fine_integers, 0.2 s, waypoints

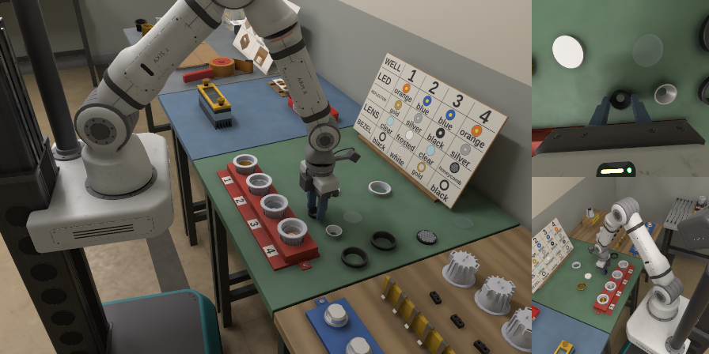R 520 -94 21, 0 0 -100, 19 -98 0, 38. Base. Camera 208 -900 727, 18 80 -58, 98 -22 1
52027,-9374,2061,-31272,-2987,-67,3794,0,0,0

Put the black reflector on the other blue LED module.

51907,-9408,3333,-31274,-2985,-91,3250,2,0,1
